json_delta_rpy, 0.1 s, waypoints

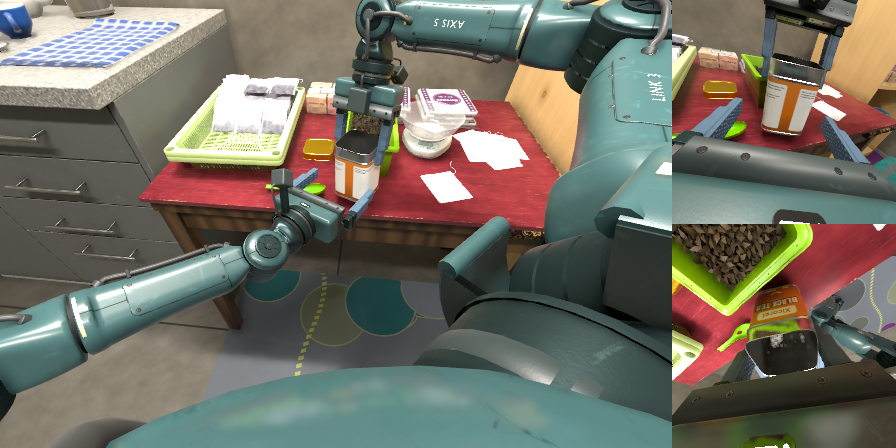R 438 -388 111, -11 24 -96, -94 -35 2, 74. L 422 -326 72, 33 -94 -7, -94 -33 0, 110. Camera 92 -51 417, 54 -44 -72, -63 -78 0

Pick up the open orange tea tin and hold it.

{"right": {"position": {"x": 1.9, "y": 2.0, "z": 1.1}, "rotation": {"roll": 0.0, "pitch": 0.0, "yaw": -0.9}, "grip": 0.64}, "left": {"position": {"x": 3.1, "y": -12.7, "z": -0.1}, "rotation": {"roll": 0.0, "pitch": 0.0, "yaw": 0.2}}}
